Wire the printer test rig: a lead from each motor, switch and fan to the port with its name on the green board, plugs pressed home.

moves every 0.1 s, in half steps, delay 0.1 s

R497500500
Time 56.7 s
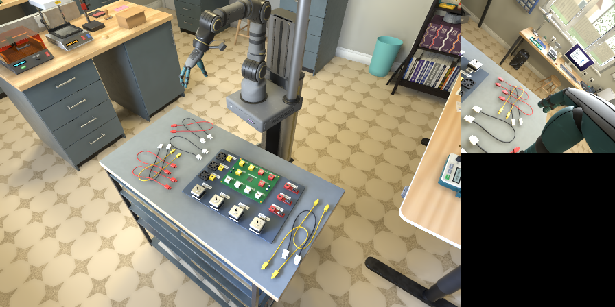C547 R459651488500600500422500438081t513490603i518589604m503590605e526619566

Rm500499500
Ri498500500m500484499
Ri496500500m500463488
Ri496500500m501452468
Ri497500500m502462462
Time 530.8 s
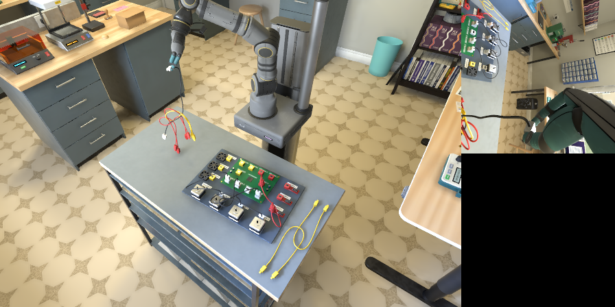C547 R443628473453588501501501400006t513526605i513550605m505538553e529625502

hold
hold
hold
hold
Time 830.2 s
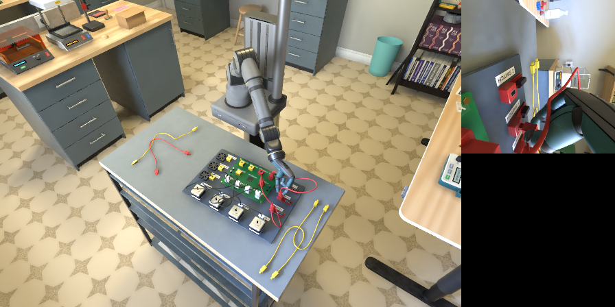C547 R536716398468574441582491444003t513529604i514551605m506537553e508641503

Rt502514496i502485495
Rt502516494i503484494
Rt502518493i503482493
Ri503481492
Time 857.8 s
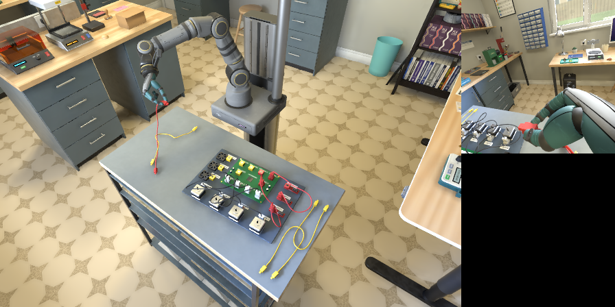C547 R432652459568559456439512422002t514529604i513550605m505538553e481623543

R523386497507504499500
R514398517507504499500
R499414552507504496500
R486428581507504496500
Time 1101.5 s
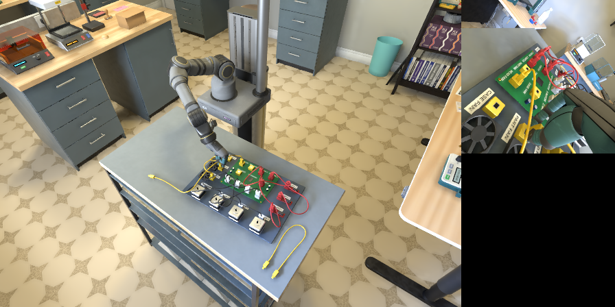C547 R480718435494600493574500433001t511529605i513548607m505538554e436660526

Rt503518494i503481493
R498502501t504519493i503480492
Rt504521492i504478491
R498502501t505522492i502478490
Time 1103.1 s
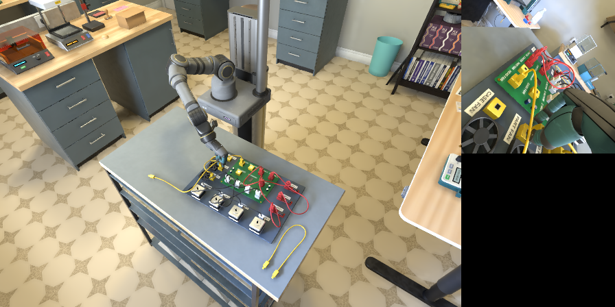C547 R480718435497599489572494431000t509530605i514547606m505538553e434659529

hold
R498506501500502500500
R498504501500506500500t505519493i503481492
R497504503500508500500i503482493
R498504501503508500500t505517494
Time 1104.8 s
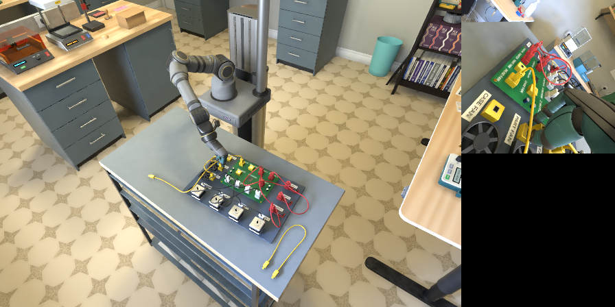C547 R480718435496599489565494424000t508530605i516546607m505538553e436655530

R498510501501498502500e493514498
R497510500500494500500e492518496
Re493514498
hold
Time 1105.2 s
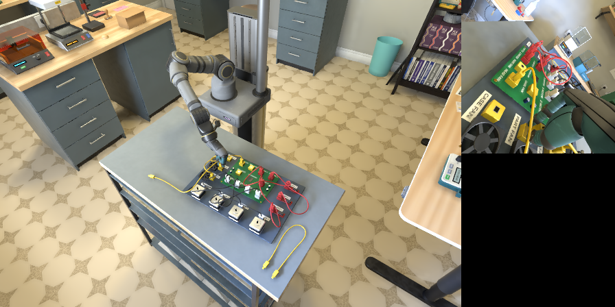C547 R480719435496599489565494425000t508530605i516546606m505538553e435656530

hold
R497508500
R498506501
R498504501t505517495i500483494
R497502500i500484494
hold
Rt505512497i499493497
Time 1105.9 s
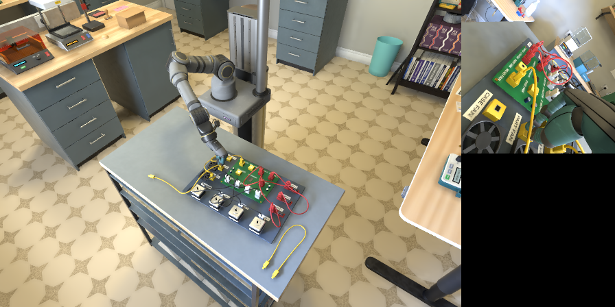C547 R480719435496599489566494425000t509537603i518536603m505538553e435657530

Rt506510497
Rt507511497
Rt507511497
Rt506499501i499506502m500500502
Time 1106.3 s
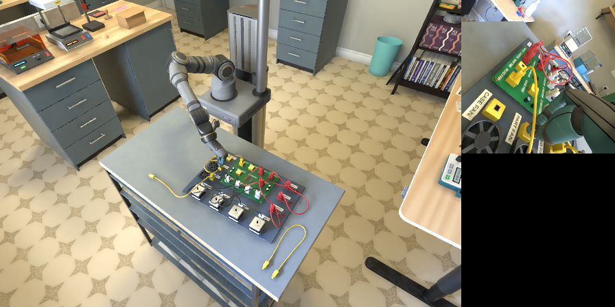C547 R480719435497599489566494425000t507538603i515536603m505538553e435657530

Rm500499505
Rm500499506
Rt506499501i500503501
Rt505493501i499508502m500500504
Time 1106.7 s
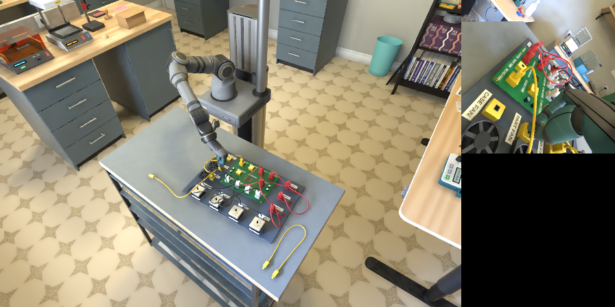C547 R480719435497599489566494425000t507537604i514541605m505537557e435657530

Rt505487500i499514501m500500504
Rt504486500i498515500
Rt503488500i499510499
Rt501494500
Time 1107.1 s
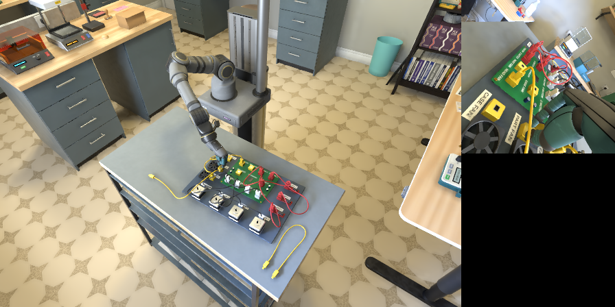C547 R480719435497599489566494425004t512527604i514551606m505537562e435657530

hold
hold
R498498501502498499500
R498496501504494499500
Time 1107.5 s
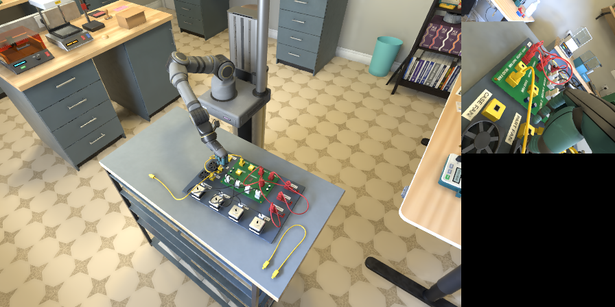C547 R480719435497599489566494425012t513522604i513556605m505537562e435657530

R497492500506486498500
R497488497510480497500
R495486497513476497500
R496482495516476497500
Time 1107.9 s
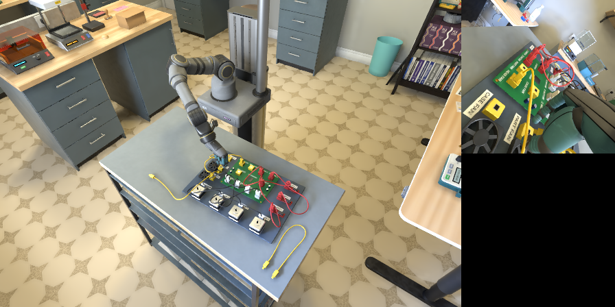C547 R480718435498600492571496430012t513522604i513556605m505537562e434660528

R497486497512480498500
R499490498507488499500
hold
hold
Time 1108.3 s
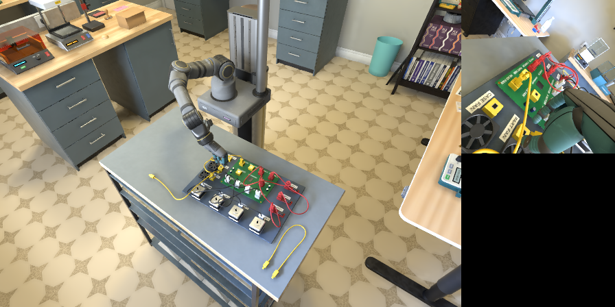C547 R480716435500600500579500439012t513522604i513556605m505537562e436664524

hold
R498494501
R498488501
R498480501
R497474497502500499500
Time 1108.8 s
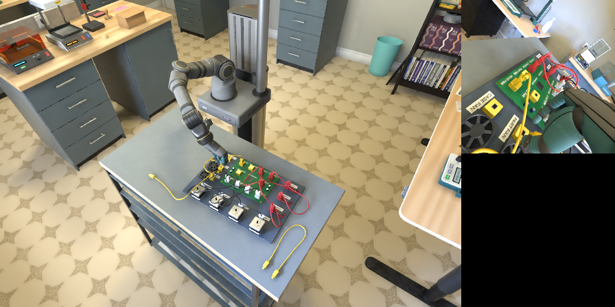C547 R480715435500600500579500439012t513522604i513556605m505537562e436664524

R494472489506500495500
R489478480512498490500
R483486470520498484500
R480492462525498480500
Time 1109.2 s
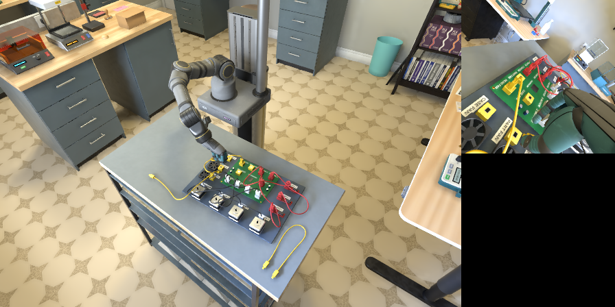C547 R479710433503600505580500440012t513522604i513556605m505537562e440666519

R478498461526498479500
R483500470523498484500
hold
R496498495505500496500
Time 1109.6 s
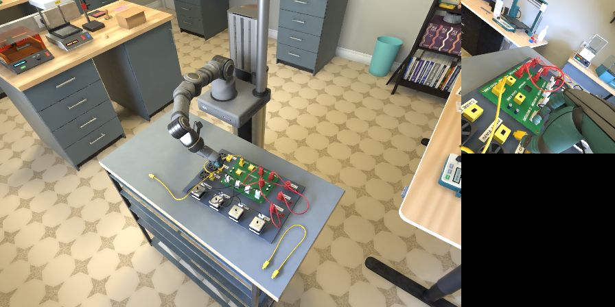C547 R476710427514597519580500441012t513522604i513556605m505537562e453673509

hold
R497498500500500500500
hold
hold
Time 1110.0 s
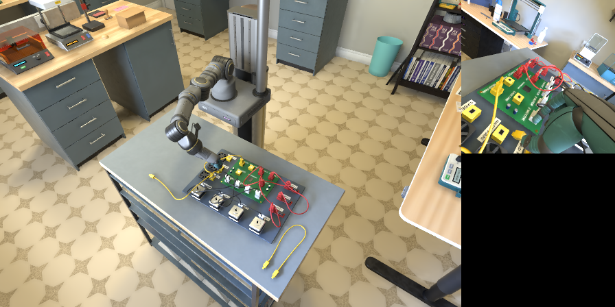C547 R476710426516596521580500441012t513522604i513556605m505537562e459674506

hold
R500502503501498494500
R498506504500498490500
R498506504500498490500
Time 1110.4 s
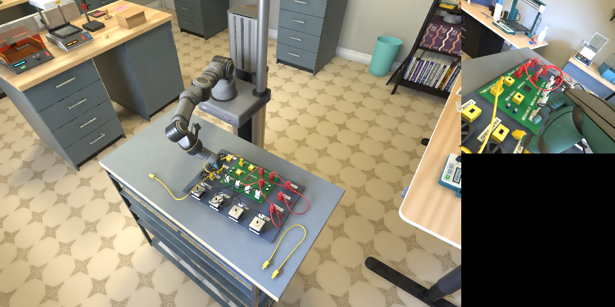C547 R476710426516596521581500441012t513522604i513556605m505537562e460675506

hold
hold
hold
R498502501495496497500
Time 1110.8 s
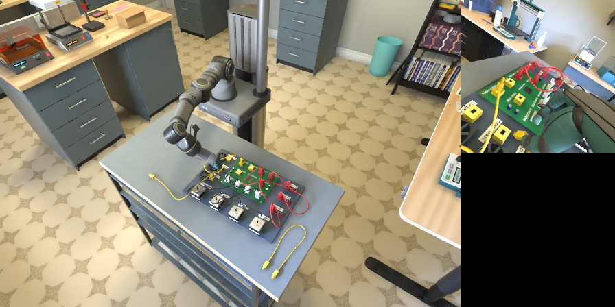C547 R476711427520596521581496442012t513522604i513556605m505537562e460676506

R498506501489494493500
R497512503480490488500
R497516503473488486500
R497520503476490486500
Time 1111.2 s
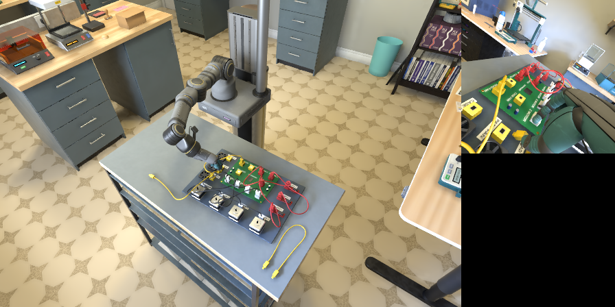C547 R476712427524596515583488446012t513522604i513556605m505537562e455676508

R500520503482494491500e461524516
R503518503491496495500
R504518502
R504516502499500498500
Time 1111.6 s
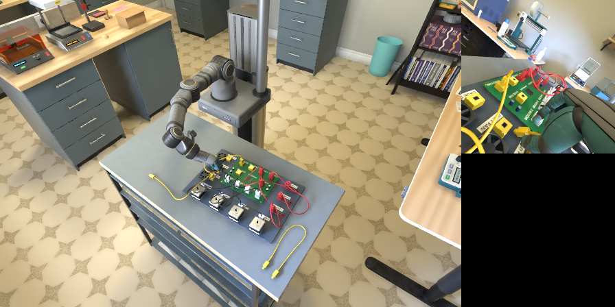C547 R476716427528596506585478451012t513522604i513556605m505537562e446680512

R504516502
R503512503
R503510503
hold
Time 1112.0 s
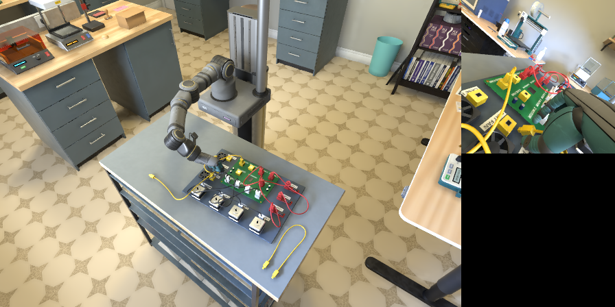C547 R477719427529596506584478451012t513522604i513556605m505537562e445681512

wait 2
Rt500503500i500498500
Rt500505500i500496500
Rt500505500i500496500
Rt500505500i500495500
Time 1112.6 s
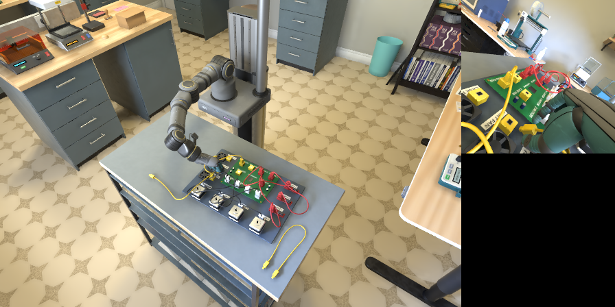C547 R477719427529596506584478451010t513523604i513555605m505537562e445682512

Rt500504500i500495500
Rt500504500i500495500
Rt500504500i501495500
Rt500502499i501497499
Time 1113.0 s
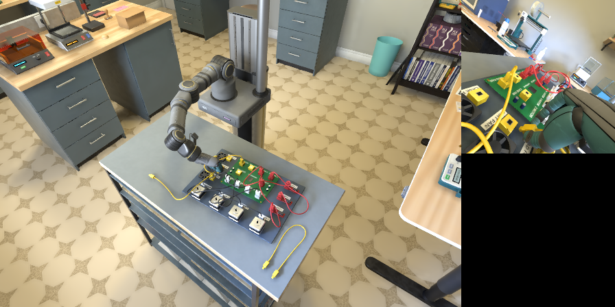C547 R477719427529596506584478451003t513528605i513550606m505537562e445682512

Rt500507497i501493497m500500498
Rt501511496i502489495m500500497
Rt501512496
Rm500500497
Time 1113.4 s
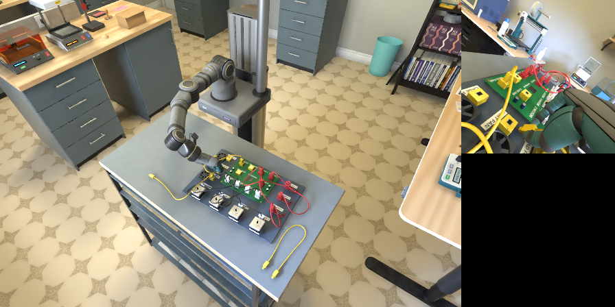C547 R477719427529596506584478451001t513529604i514548605m505537560e445682512

Rm500500497
R498496501
R497490500m500500497
R497484500
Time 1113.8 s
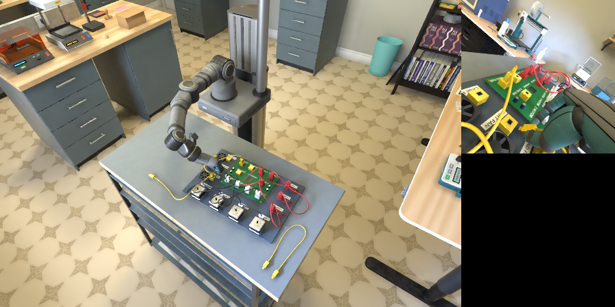C547 R477719427529596506584478451001t513529604i514548605m505537558e445682512

R497478500497502503500
R499478506492504509500t502512496m500500498
R502478512485508517500
R505480519480510524500
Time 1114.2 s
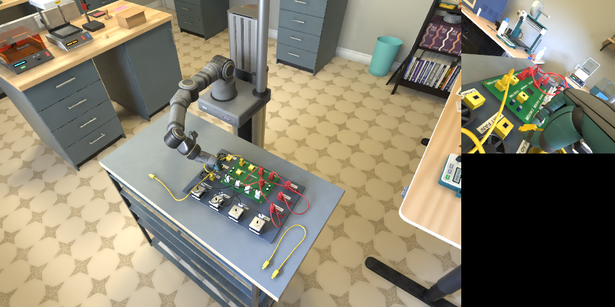C547 R477716426527596504584479450001t513529604i514548605m505537555e444680513

R508480522477512529500m500501498
R510482525477512532500
R510484525475512533500
R510488525475510533500
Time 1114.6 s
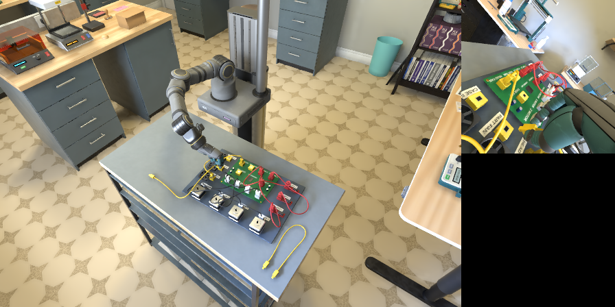C547 R478713430508599488583487446001t513529604i514548605m505538553e434668525

R509494524475510533500
R510500522477508532500e508430535
R511504520478508530500e518432529
R508504516483506527500e522442521
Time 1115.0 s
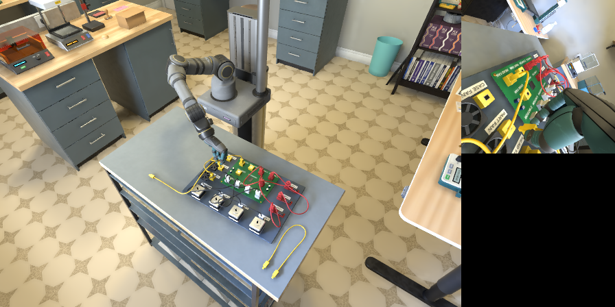C547 R479712433489596475582495443001t513529604i514549605m505538553e434658530

R507502512488504520500
R503500507493502511500t503511496
hold
hold
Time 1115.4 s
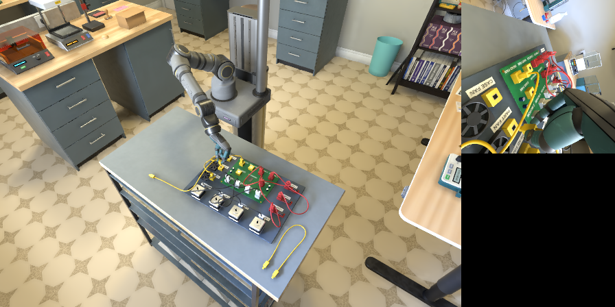C547 R480712435475591467581501441001t513530604i514549605m505538553e438649533

hold
hold
R498502501496498501500
R498504501490494500500
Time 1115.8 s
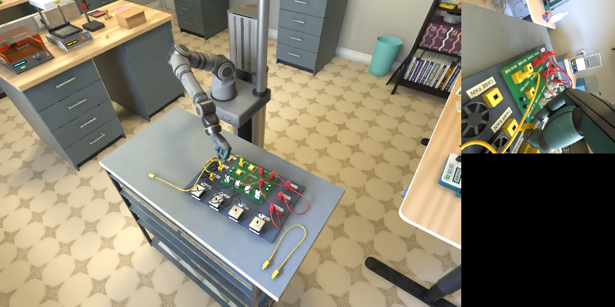C547 R480712435475591467580501441001t514530604i514549605m505538553e437649533

R497508503487492500500t501510497i501490497
R497510503486492501500
R497512503
R500512503493496501500
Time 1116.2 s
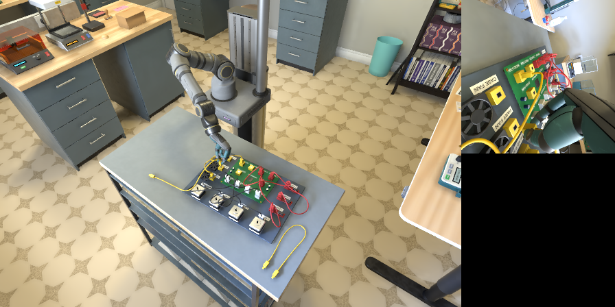C547 R480714435476589460583497444001t514530604i514549605m505538553e436649535

R498510501
R498508501t501509497
hold
R500504500
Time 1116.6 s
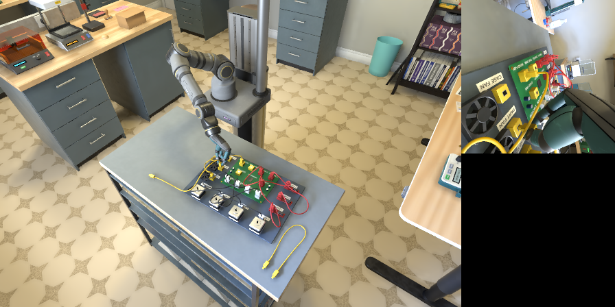C547 R480716435477587457584496445001t514530604i514549605m505538553e436649535

hold
hold
hold
R496500498512504493500
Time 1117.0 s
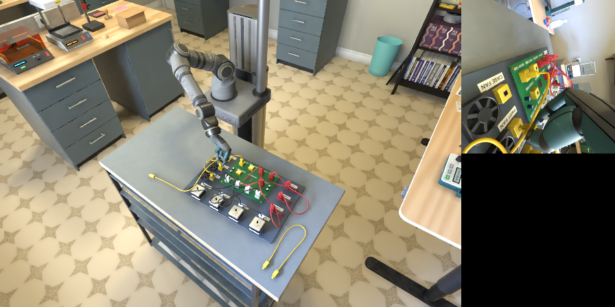C547 R480716435477587457584496445001t514530604i514549605m505538553e436649535

R496500495524506485500
R495500494535506479500
R496500495536504478500
R496500495536506478500
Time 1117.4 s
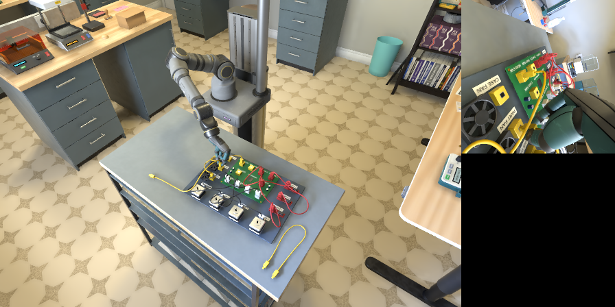C547 R480716435482593468582497443001t514530604i514549605m505538553e434654532

R496500495536506478500
R496500495536506478500
R497500497535504479500
R499502498524504485500
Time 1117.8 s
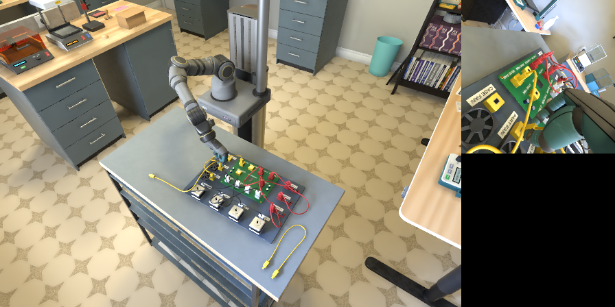C547 R480716434494599490580499439001t514530604i514549605m505538553e435662527

hold
R498500501
Rt499509497
hold
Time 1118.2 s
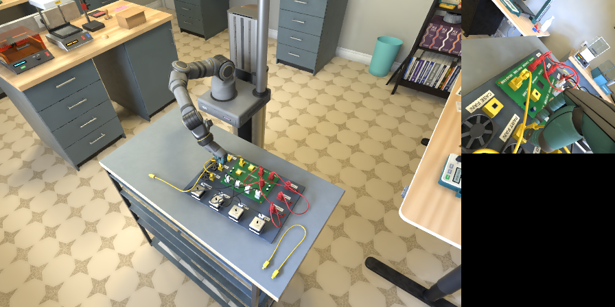C547 R480716435500600500578500438000t514530604i514548605m505538553e436664524

hold
hold
Rt501511497i502488496
R497500500t501513496i502486495
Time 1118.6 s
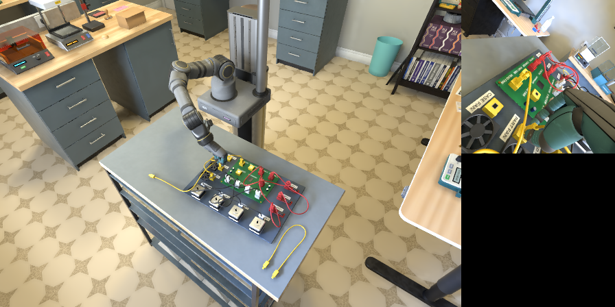C547 R480716435500600500578500438001t513530604i514549605m505538553e436664524

R497502500i502485494
Rt501514495
R498504501t502514495
R498504501
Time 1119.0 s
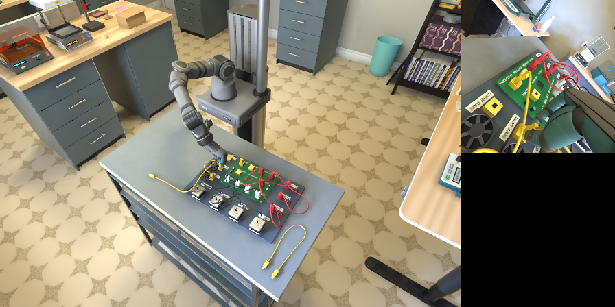C547 R480716434500600500579500438001t512530604i513549605m505538553e436664524

R498506501
R498506501
hold
hold
R498506501t503521491i504479490
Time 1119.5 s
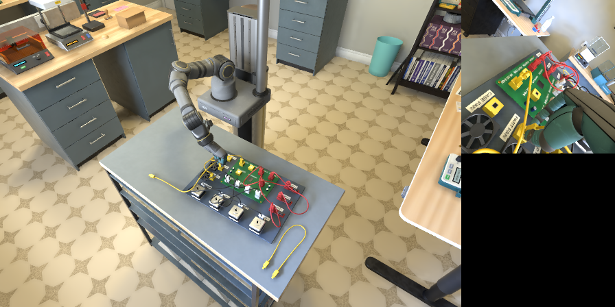C547 R480716434500600500578500438001t512530604i513548605m505538553e436664524

Rt503525489i505475488
R498508501i505475487
hold
R497510500i505474487
